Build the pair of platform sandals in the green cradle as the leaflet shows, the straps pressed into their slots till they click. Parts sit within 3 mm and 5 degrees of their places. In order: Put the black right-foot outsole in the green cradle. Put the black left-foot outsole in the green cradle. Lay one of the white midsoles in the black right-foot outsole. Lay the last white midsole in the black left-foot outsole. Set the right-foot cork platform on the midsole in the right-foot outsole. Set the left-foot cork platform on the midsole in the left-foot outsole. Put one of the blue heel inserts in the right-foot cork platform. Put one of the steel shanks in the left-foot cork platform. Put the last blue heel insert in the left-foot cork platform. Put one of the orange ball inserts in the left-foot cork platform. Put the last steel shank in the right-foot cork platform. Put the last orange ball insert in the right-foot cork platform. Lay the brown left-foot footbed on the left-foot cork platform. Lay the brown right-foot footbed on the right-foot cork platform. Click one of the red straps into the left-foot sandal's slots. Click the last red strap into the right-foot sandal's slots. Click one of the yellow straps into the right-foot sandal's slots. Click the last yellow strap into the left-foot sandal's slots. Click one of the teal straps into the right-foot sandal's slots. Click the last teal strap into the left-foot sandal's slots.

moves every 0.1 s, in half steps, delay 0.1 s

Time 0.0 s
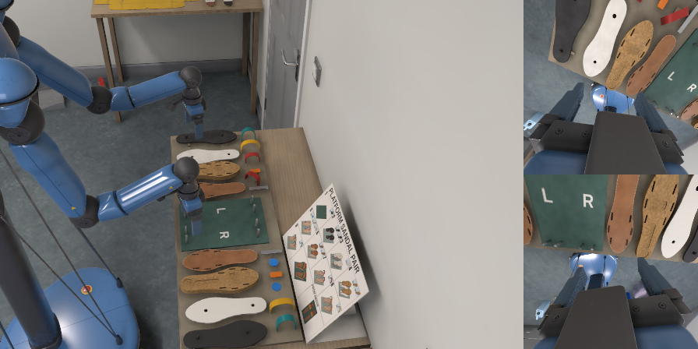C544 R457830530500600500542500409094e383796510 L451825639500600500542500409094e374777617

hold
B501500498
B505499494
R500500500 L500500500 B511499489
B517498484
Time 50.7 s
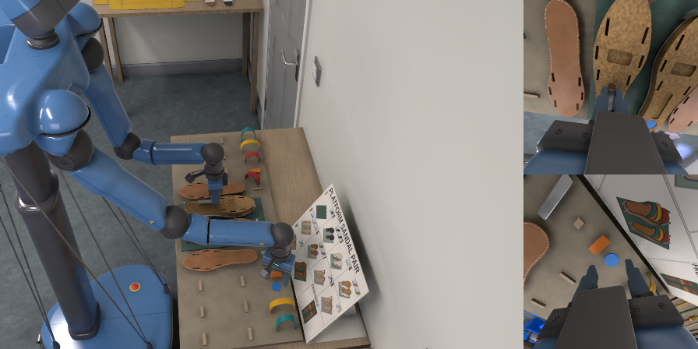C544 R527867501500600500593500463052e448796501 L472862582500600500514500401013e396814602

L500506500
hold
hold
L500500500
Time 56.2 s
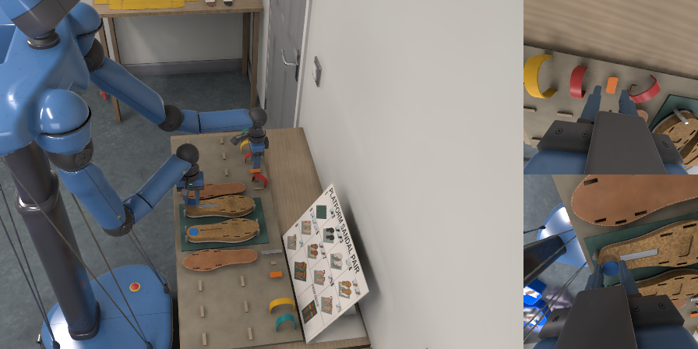C544 R451861579501600500599500511030e402815517 L509865636500600500515500401035e432796620

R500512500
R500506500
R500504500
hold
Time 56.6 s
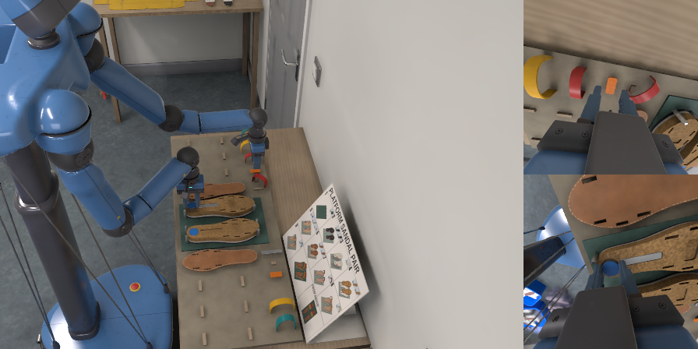C544 R452864579500600500599500511030e402815516 L510865635500600500515500401035e432796619

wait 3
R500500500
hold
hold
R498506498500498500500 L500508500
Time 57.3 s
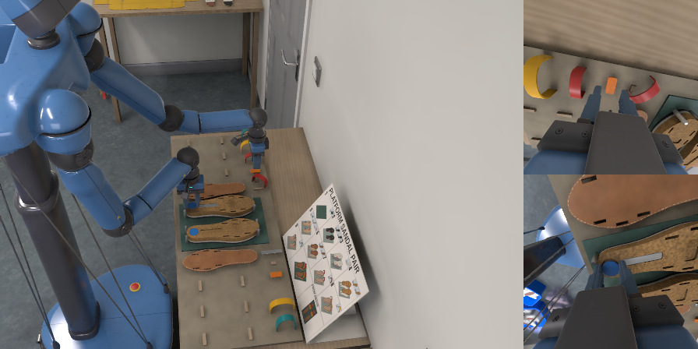C544 R452864579500600500599500511030e402815516 L510865635500600500515500401035e432796619

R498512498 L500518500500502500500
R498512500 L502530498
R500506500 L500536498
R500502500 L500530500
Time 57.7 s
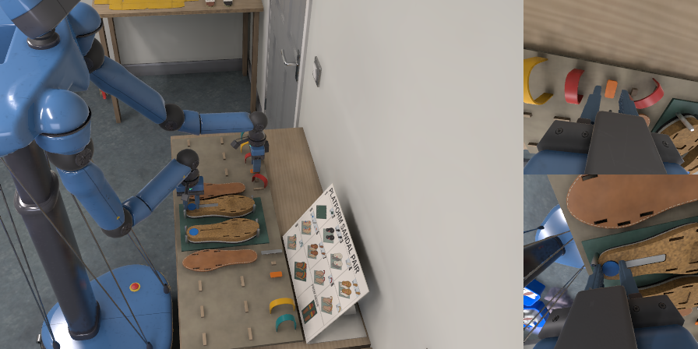C544 R451867579500600500599500512030e402815516 L510870635500600500514500401035e433795620

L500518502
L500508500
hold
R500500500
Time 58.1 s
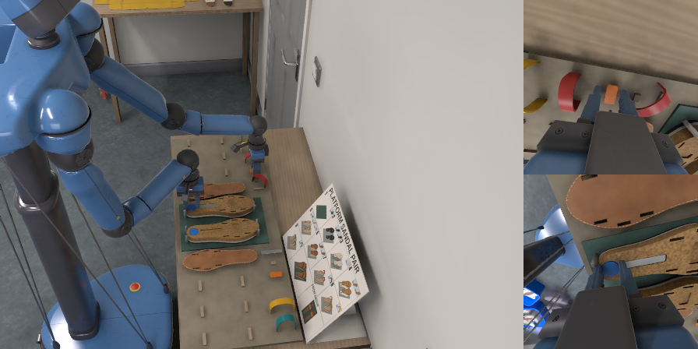C544 R451867579500600500599500512030e402815516 L510874635500600500514500401035e434794620

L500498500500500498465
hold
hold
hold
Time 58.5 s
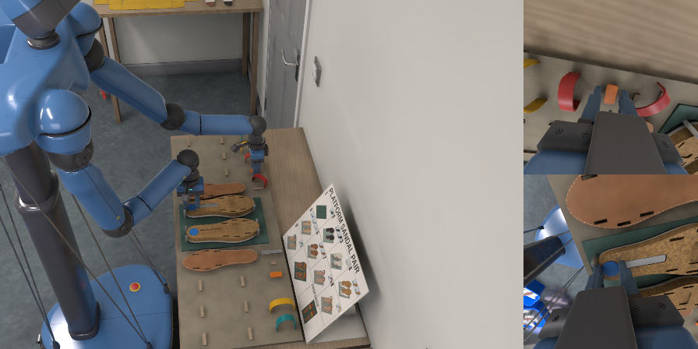C544 R451867579500600500599500512030e402815516 L510874635501600500514500401026e434795620

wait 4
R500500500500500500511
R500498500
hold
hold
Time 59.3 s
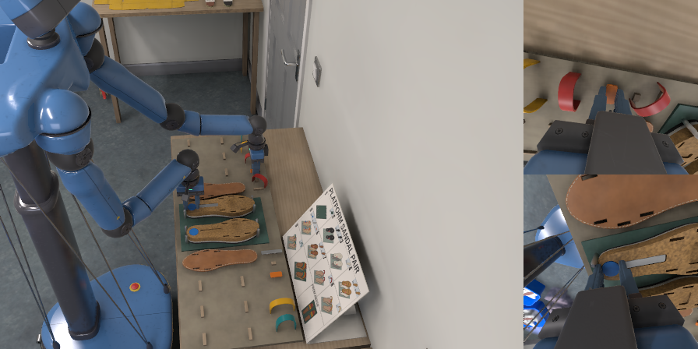C544 R451867579500600500599500512033e402815516 L510874635501600500514500401019e434795620

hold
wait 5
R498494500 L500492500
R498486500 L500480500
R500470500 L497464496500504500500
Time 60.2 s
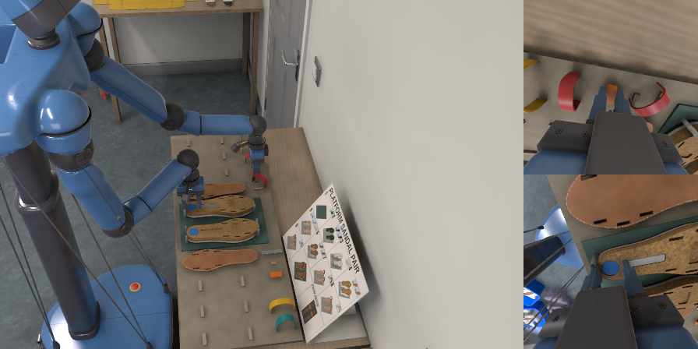C544 R451866579500600500599500512041e402815516 L510874635501600500514500401019e434795620

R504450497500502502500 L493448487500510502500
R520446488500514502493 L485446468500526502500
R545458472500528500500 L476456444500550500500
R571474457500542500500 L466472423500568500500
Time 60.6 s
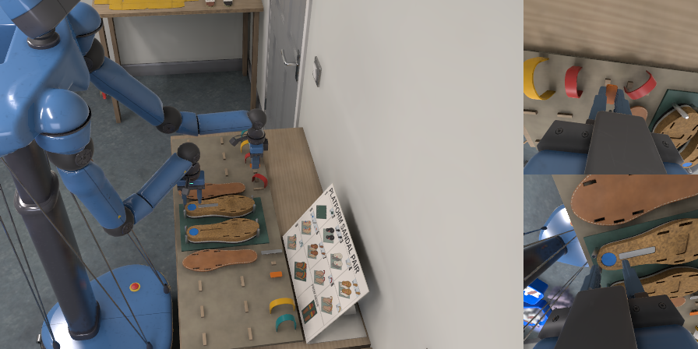C544 R453857578500600500600500507041e403814517 L508864632500600500504500400019e430798618

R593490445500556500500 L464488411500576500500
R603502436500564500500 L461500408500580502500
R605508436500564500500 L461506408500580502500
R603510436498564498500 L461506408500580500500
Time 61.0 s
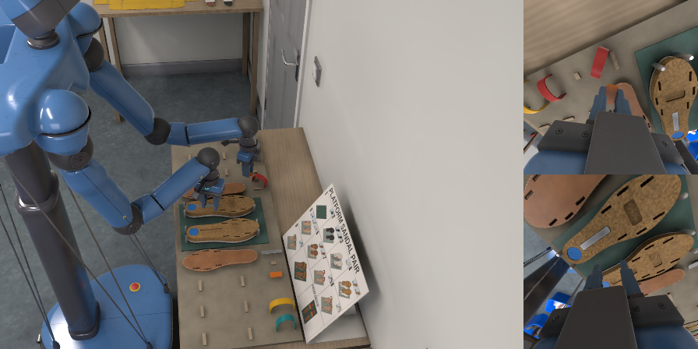C544 R472854566499600501595501468034e411813518 L501860614500600500451500413019e421805610

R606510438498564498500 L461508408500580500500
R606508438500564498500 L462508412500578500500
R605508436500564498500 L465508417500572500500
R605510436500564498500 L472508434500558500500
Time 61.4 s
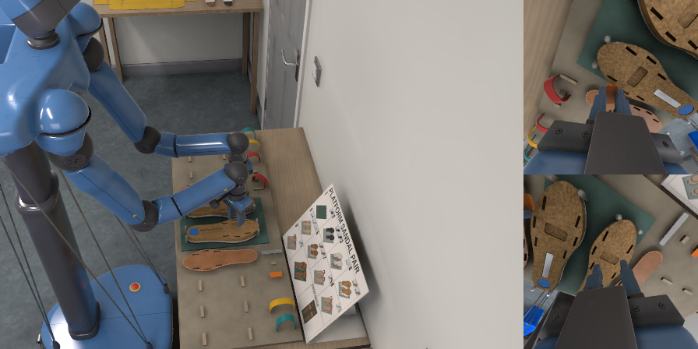C544 R495857552499600501569501428034e424809518 L492861594501600501410501456019e413809603

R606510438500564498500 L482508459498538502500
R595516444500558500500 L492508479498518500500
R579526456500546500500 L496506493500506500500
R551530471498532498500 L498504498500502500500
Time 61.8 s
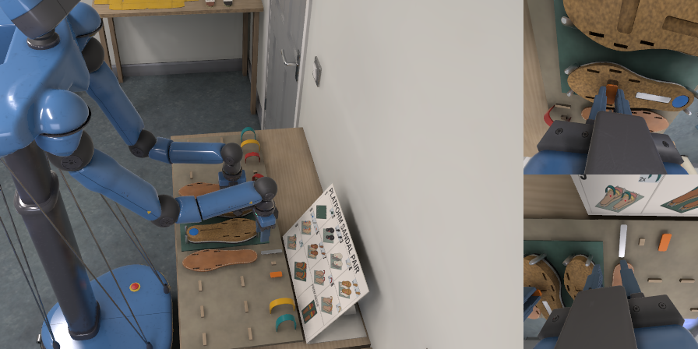C544 R517859539499600501528501404034e441800516 L488863584501600500401501486019e410810600

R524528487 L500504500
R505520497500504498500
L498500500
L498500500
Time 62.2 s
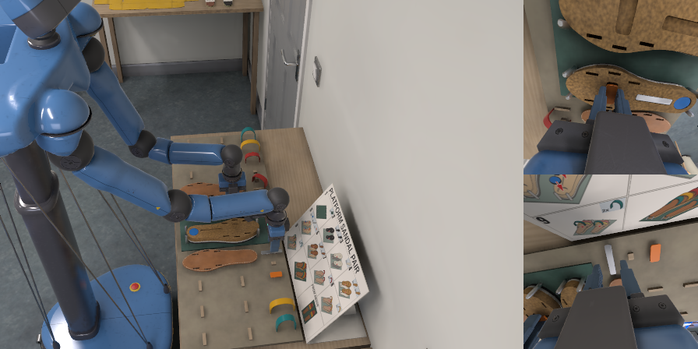C544 R524865535499600500514500401034e448794515 L488864583500600500401500487019e410810600

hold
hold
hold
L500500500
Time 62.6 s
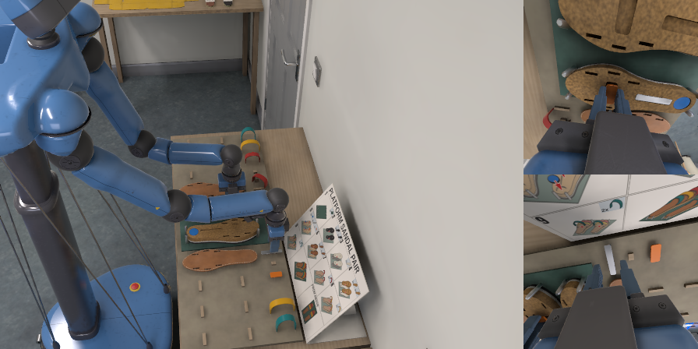C544 R524865535500600500514500401034e448795515 L488864583500600500401500487019e409810600

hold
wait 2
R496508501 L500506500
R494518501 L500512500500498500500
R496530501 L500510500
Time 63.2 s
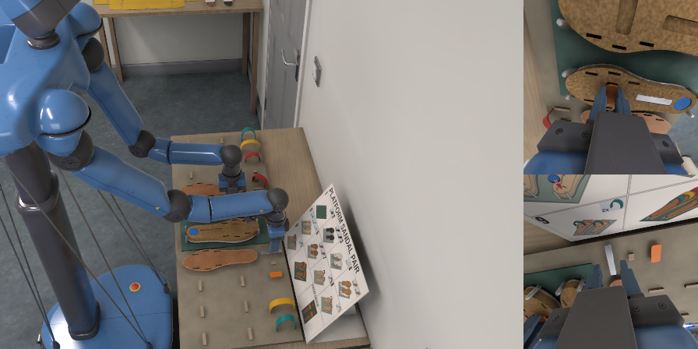C544 R524866535500600500514500401034e448795515 L488865583500600500401500487019e410810600

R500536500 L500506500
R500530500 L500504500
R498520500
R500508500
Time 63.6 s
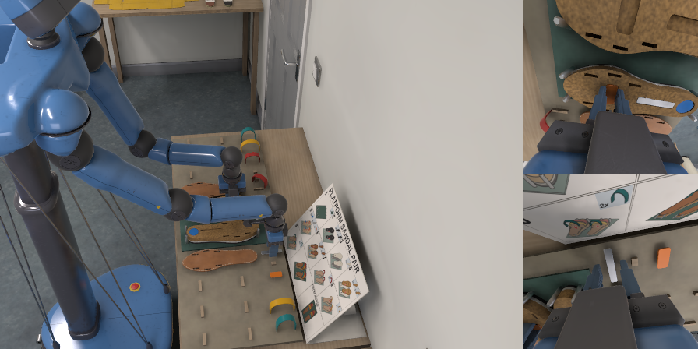C544 R524873535500600500514500401034e449793516 L488867583500600500401500486019e410810600

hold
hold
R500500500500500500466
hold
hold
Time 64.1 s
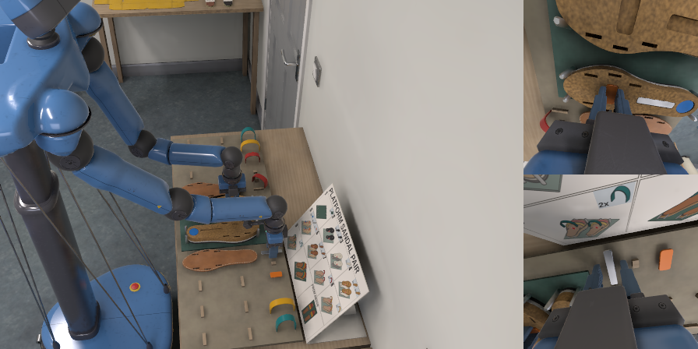C544 R524874535500600500514500401034e450793516 L488867583500600500401500486019e410810600

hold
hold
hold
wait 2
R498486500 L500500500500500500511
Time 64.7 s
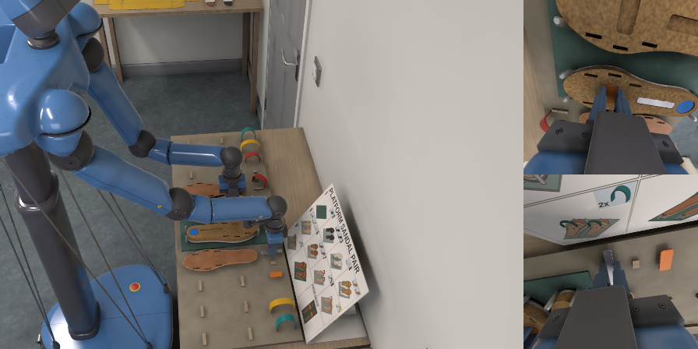C544 R524874535500600500514500401013e450793516 L488867583500600500401500486019e410810600

R492472502
R471462510
R444460517
R419468524
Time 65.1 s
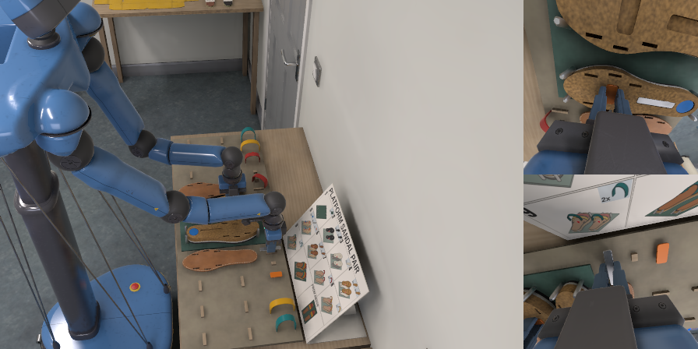C544 R521869536500600500514500401013e445797515 L488867583500600500401500486024e410810600

R404480530 L498498500
R398492531 L498490500
R398498531 L498482502500496500540
R398498531 L498484513500476500540
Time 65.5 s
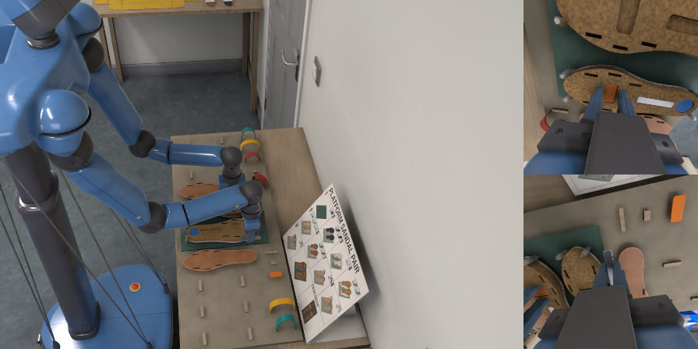C544 R502864542501600500514500401013e427808514 L488866583500600500401500486030e410810600

R398498531 L495488526500452500530
R402500532 L492494540500428500500
R412500528 L490498551500410500500
R435500521 L489500555500404500500
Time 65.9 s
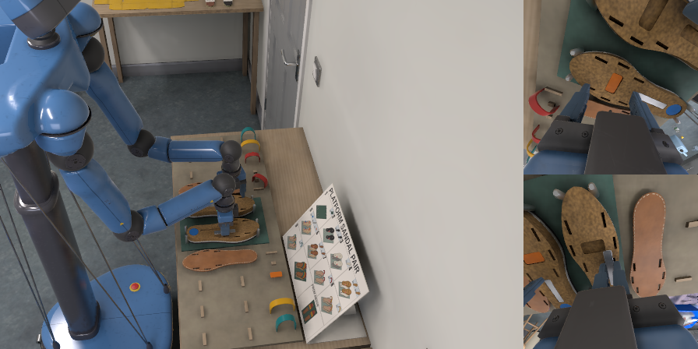C544 R480863548500600500514500401013e410814511 L487863589500600500411500453074e408811602

R460500512 L489502555500402500500
R483502506 L490502553500400500500
R496504501 L490500553500402500500
R500504500 L491500547500416500500
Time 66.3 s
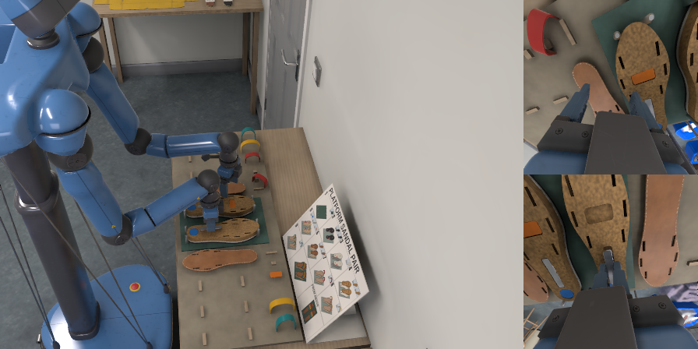C544 R470863551500600500514500401013e403816509 L485863601500600500467500406074e405812606

L491504536500432502500
R500502500 L495508524500458502500
R500502500 L498510511500480500500
R500502500 L498508502
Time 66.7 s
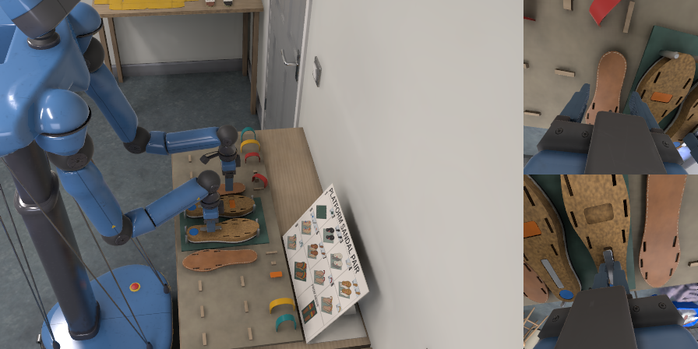C544 R470864551500600500514500401013e403816509 L483864609500600500517500401074e404813608

hold
hold
hold
hold
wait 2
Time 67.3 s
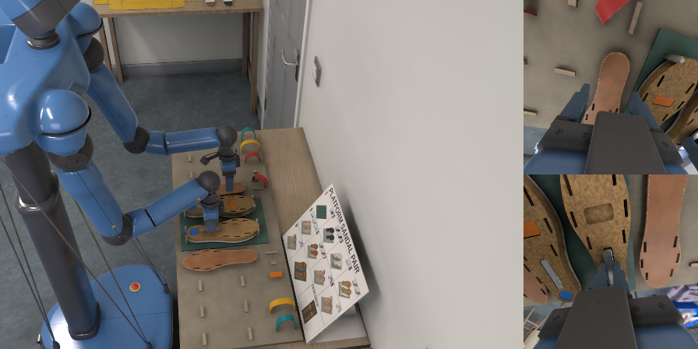C544 R470864551500600500514500401013e403816509 L483865609500600500520500402074e403813608

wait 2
R500506500
R502512500
R502512500
R500506500
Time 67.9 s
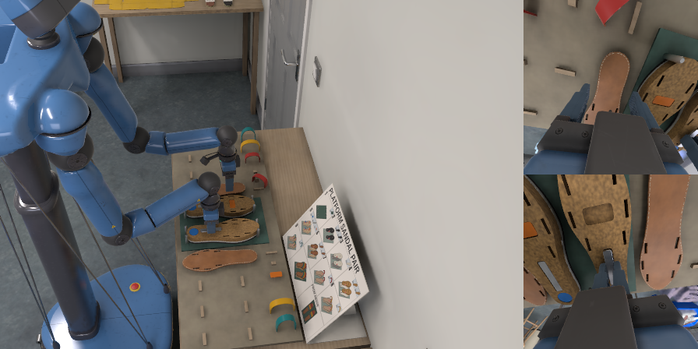C544 R471866551500600500514500401013e403816509 L483865609500600500520500402074e403813608

hold
hold
R500500500
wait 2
R500500500500500500510
hold
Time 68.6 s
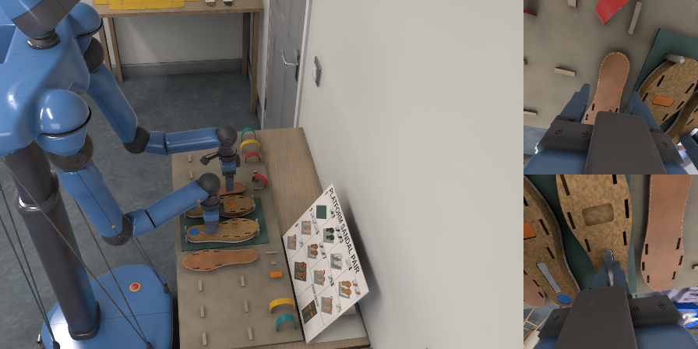C544 R471867551500600500514500401013e403816509 L483865609500600500520500402074e403813608

R500498500
hold
hold
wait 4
R500492498
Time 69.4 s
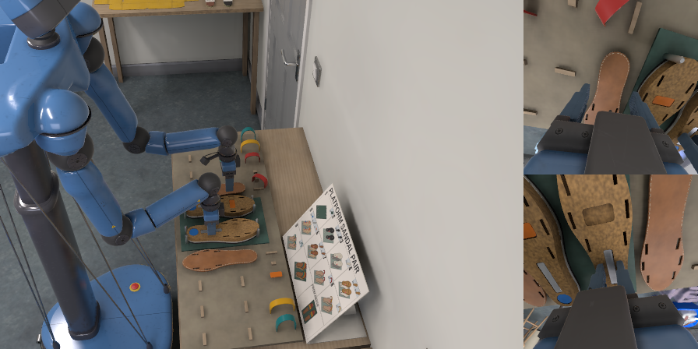C544 R471867551500600500514500401023e403816509 L483865609500600500520500402074e403813608

R503484495500500500517
R521484483
R543486471
R568492454
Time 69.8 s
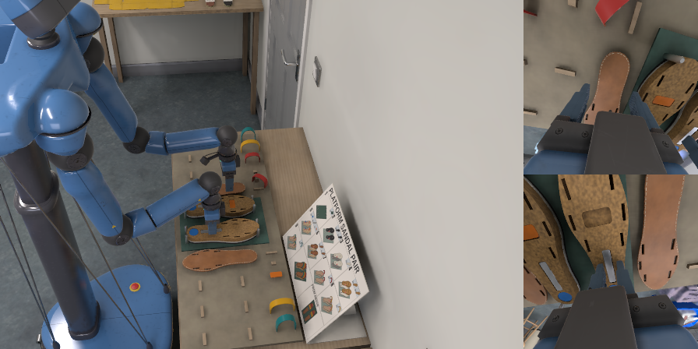C544 R473864550500600500514500401023e404815509 L483865609500600500520500402074e403813608

R587498437
R596500430
R600502429
R600500429
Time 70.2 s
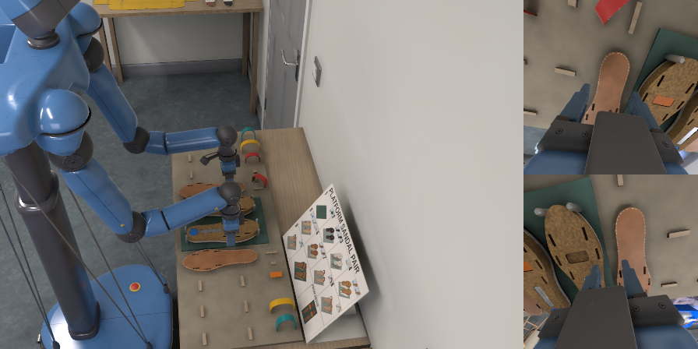C544 R490863537499600501514501401040e416813510 L483865609500600500520500402074e403813608

R600498429
R600500429498502498500
R596500432
R582500443
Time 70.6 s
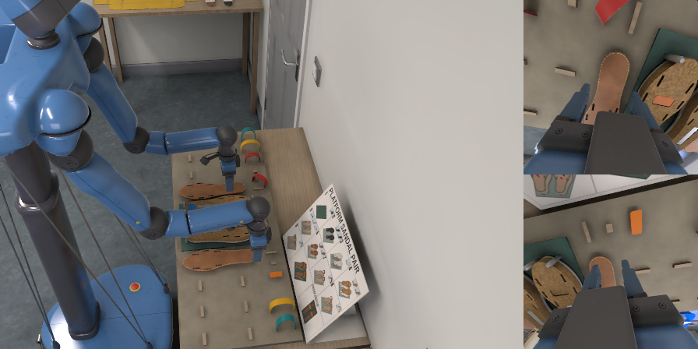C544 R512864522499600500513500401040e434805508 L483865609500600500520500402074e403813608

R564500454
R539506472
R518508488
R504506497
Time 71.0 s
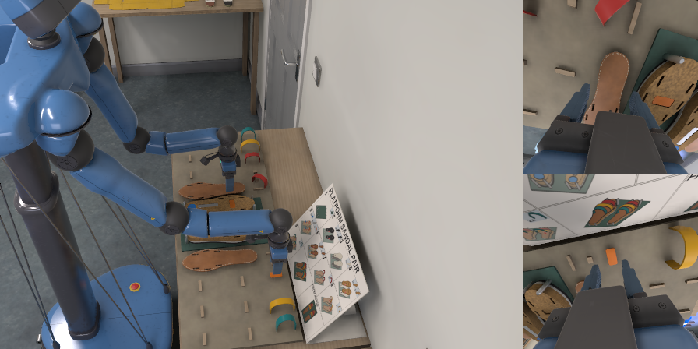C544 R526865512499600500513500401040e448796505 L483866609500600500520500402074e403813608

hold
hold
hold
hold
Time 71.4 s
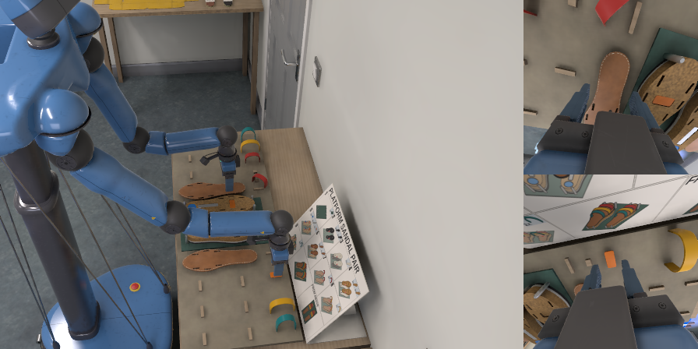C544 R527865511500600500513500401040e448796505 L483865609500600500520500402074e403813608

R500510502
R500520502
R500530500
R500536500
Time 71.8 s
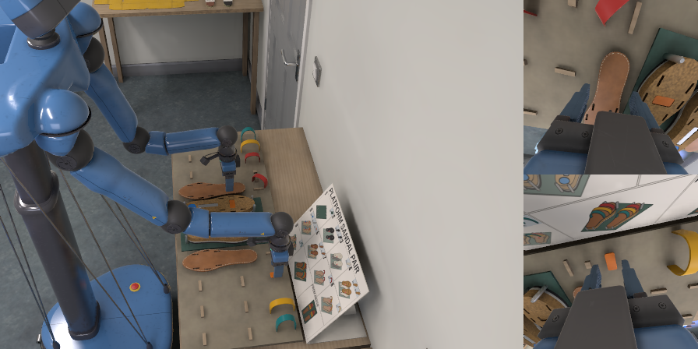C544 R527868511500600500513500401040e449795505 L483865609500600500520500402074e403813608

R500530500
R502518500
hold
hold
